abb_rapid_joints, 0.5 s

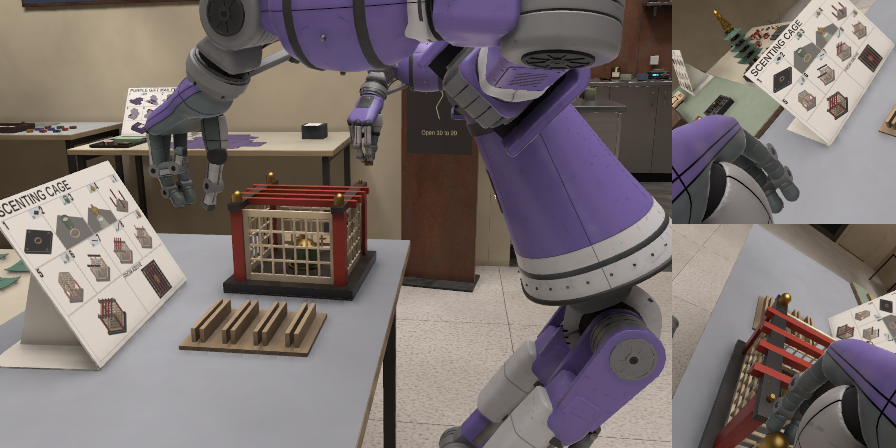R joints 118 108 -92 105 125 -81 -78, 301 -442 240, 0 -1 -100, 31 95 -1, 12, tips 15 32 124, 23 59 126, 6 59 125, -10 42 56. L joints 70 108 -38 119 110 -53 -10, 397 380 322, 0 1 -100, -91 42 0, 24, tips 15 -27 125, 24 -66 125, 6 -66 125, -10 -40 66. Torso joints 434. Base. Camera 109 1093 481, 17 -95 -25, -99 -17 -2
T_ROB_R: MoveAbsJ [117.7,107.6,-91.7,104.5,124.9,-81.5,-77.9], vmax, fine, tool0;
T_ROB_R: g_MoveTo 11.9;
T_ROB_R: Set_thumb [15.3,32.4,124.3];
T_ROB_R: Set_index [23.4,59.3,125.7];
T_ROB_R: Set_middle [5.9,59.2,125.3];
T_ROB_R: Set_ring [-10.0,42.2,56.2];
T_ROB_L: MoveAbsJ [69.6,108.3,-38.3,119.2,110.4,-53.2,-9.8], vmax, fine, tool0;
T_ROB_L: g_MoveTo 24.2;
T_ROB_L: Set_thumb [14.5,-26.9,124.5];
T_ROB_L: Set_index [24.1,-66.4,125.1];
T_ROB_L: Set_middle [6.4,-65.9,125.4];
T_ROB_L: Set_ring [-9.7,-40.1,65.9];
Set_torso [433.8];
Set_base [0.0,0.0,0.0];

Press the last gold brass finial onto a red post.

T_ROB_R: MoveAbsJ [114.3,109.6,-91.0,119.1,120.5,-66.1,-57.9], vmax, fine, tool0;
T_ROB_R: g_MoveTo 0.0;
T_ROB_R: Set_thumb [16.0,44.3,120.5];
T_ROB_R: Set_index [22.7,53.2,123.8];
T_ROB_R: Set_middle [6.3,54.5,123.4];
T_ROB_R: Set_ring [-9.9,41.8,56.5];
T_ROB_L: MoveAbsJ [69.6,108.3,-38.4,119.2,110.4,-53.1,-9.8], vmax, fine, tool0;
T_ROB_L: Set_thumb [14.7,-27.2,124.5];
T_ROB_L: Set_ring [-9.7,-40.1,66.0];
Set_base [0.2,-0.2,0.0];
